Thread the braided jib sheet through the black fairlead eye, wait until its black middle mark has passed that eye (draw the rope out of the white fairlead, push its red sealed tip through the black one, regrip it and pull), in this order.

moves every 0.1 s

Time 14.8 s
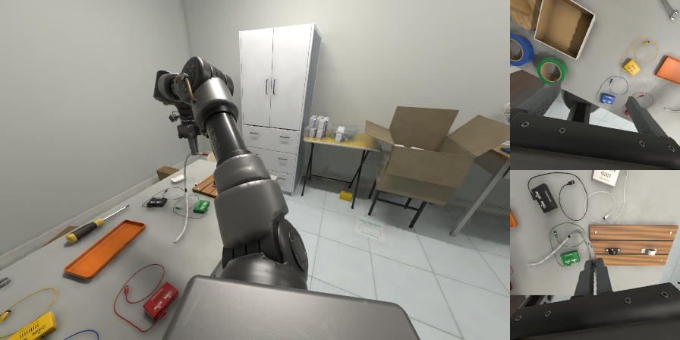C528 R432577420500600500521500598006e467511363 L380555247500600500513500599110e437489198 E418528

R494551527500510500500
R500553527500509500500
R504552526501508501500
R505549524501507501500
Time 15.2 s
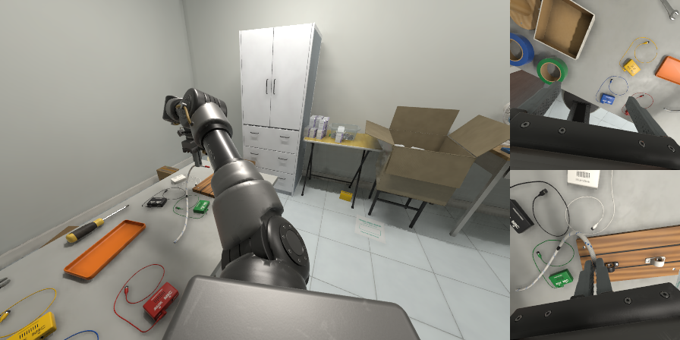C528 R431595429501600499532500595006e462526370 L380555247500600500513500599110e437489198 E418528

R504541521501506501500
R503531516500505501500
R501518509
R501507503
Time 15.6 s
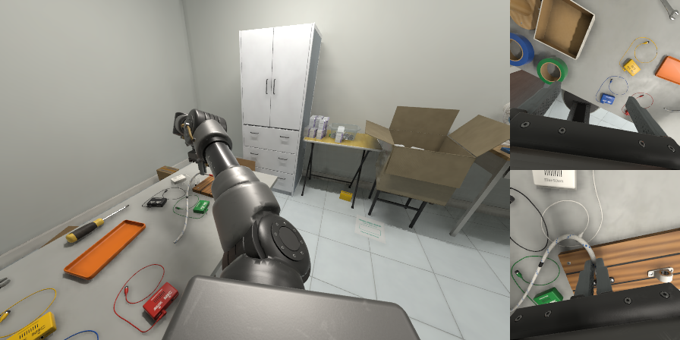C528 R432610436500600499540500592006e460538373 L380555247500600500513500599110e437489198 E418528

R500500500501500500500
R500498499
hold
hold
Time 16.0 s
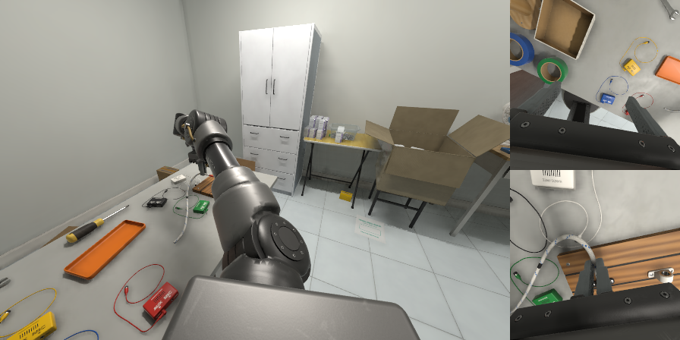C528 R432610437500600500540500592006e460538374 L380555247500600500513500599110e437489198 E418528

hold
hold
R500506500
R500512501e505502503
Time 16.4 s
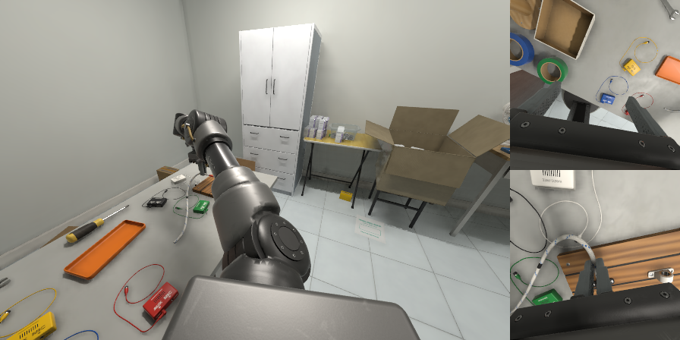C528 R432611437500600500540500592006e460538374 L380555247500600500513500599110e437489198 E418528

R502517500500501500500
R504515499
R505509497
R507503496
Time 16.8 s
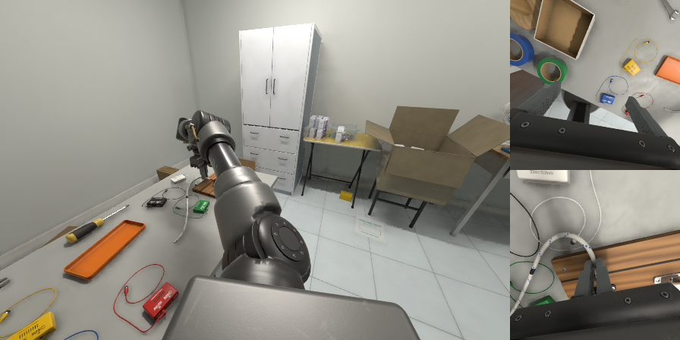C528 R433616436500600500541500591006e463539375 L380555247500600500513500599110e437489198 E418528

R511500494
R515500493
R517500493
R517500493
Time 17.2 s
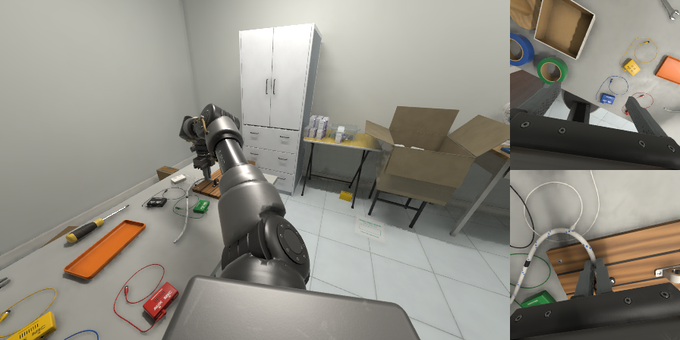C528 R438617434500600501541500591006e470535377 L380555247500600500513500599110e437489198 E418528

R517500492
R515500492
R511500495
hold
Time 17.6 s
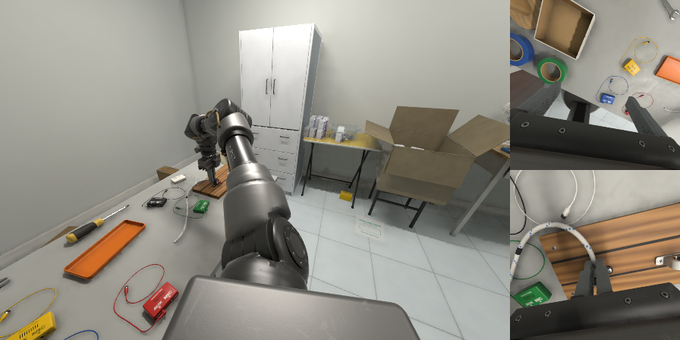C528 R443617432500600500540500591006e478532378 L380555247500600500513500599110e437489198 E418528

hold
hold
hold
R500500499500500500522
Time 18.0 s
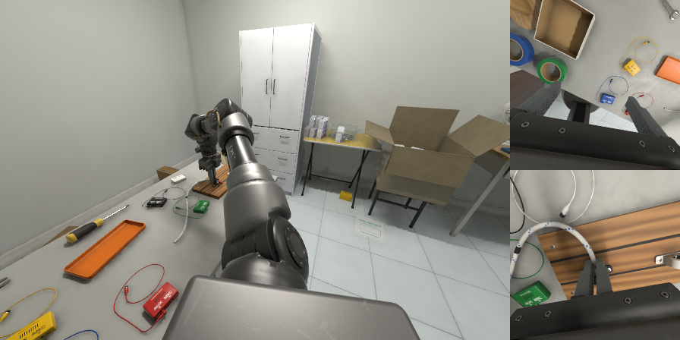C528 R444617432500600500541500591006e478532378 L380555247500600500513500599110e437489198 E418528

hold
hold
hold
R500499500
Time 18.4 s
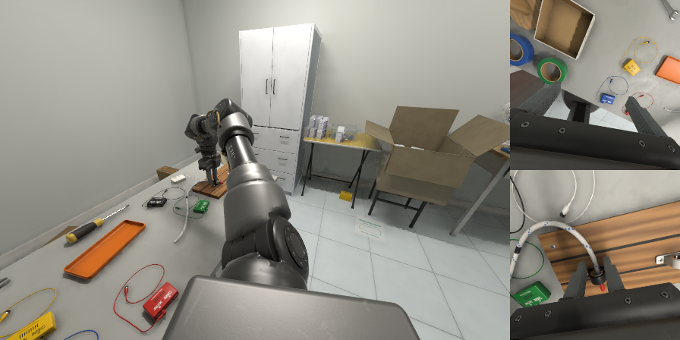C528 R444617432500600500541500591028e478532378 L380555247500600500513500599110e437489198 E418528

R500493500
R501483500
R506478497
R516481493
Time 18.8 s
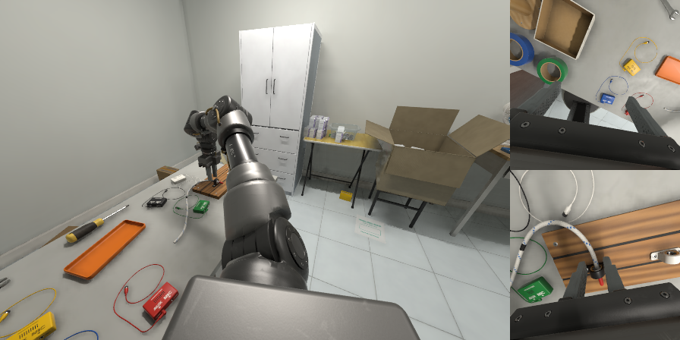C528 R444612432500600500541500591028e479530377 L380555247500600500513500599110e437489198 E418528

R523490489
R526497488
R520502491
hold
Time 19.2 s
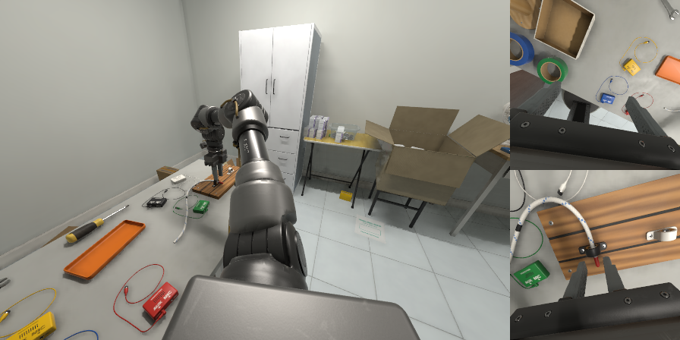C528 R452610428500600500541500591028e491527379 L380555247500600500513500599110e437489198 E418528

hold
hold
R500499499
hold
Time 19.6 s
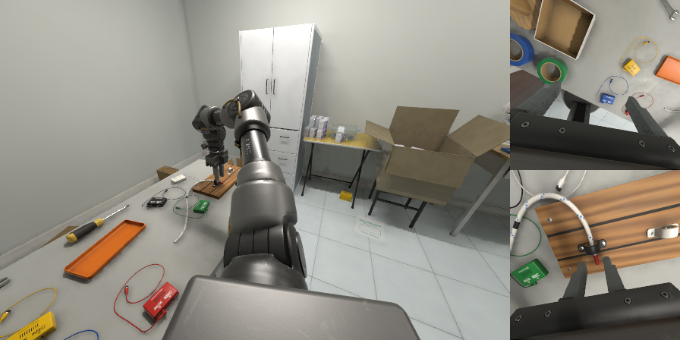C528 R453610428500600500540500591028e492527379 L380555247500600500513500599110e437489198 E418528

hold
R501509500
R502517500
R502522500
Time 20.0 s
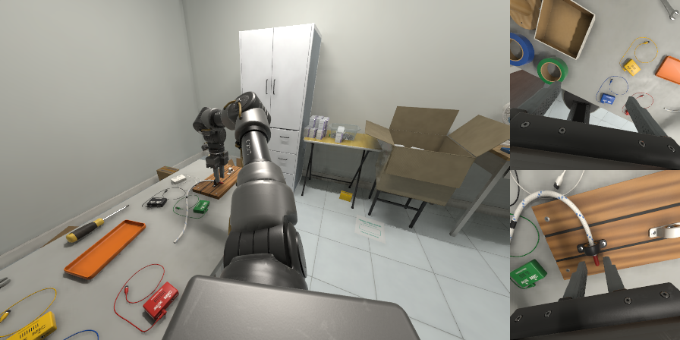C528 R454613428500600500541500591028e492529380 L380555247500600500513500599110e437489198 E418528

R502519501
R501512500
hold
hold
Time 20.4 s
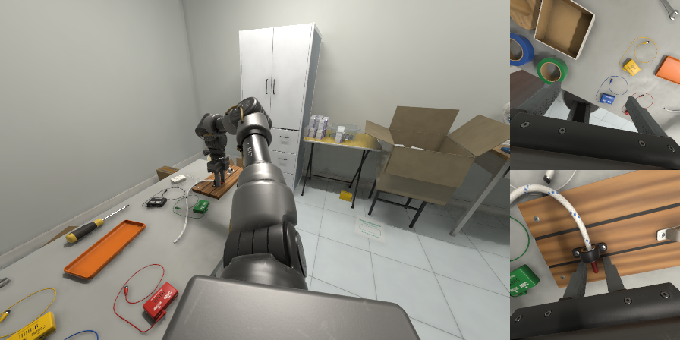C528 R454618428500600500541500591028e493532381 L380555247500600500513500599110e437489198 E418528

hold
hold
R500500500500500500472
hold
hold
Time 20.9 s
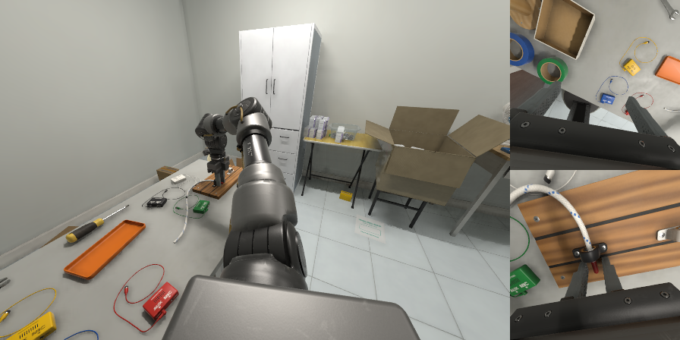C528 R454618428500600500541500591017e493532381 L380555247500600500513500599110e437489198 E418528

hold
hold
hold
hold
hold
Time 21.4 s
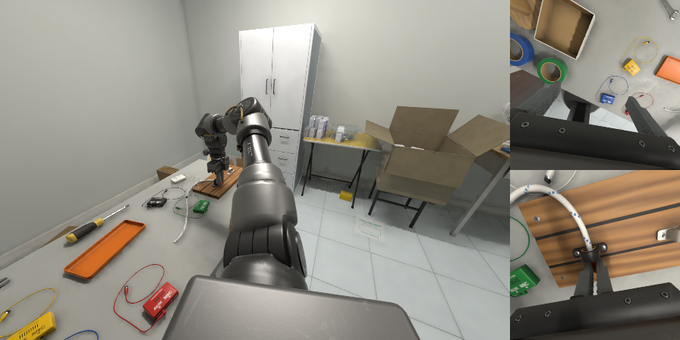C528 R454618428500600500541500591007e493532381 L380555247500600500513500599110e437489198 E418528

R512497498
R525495497
R539494499500499500500e536495499
R546494503500497500500e534490496
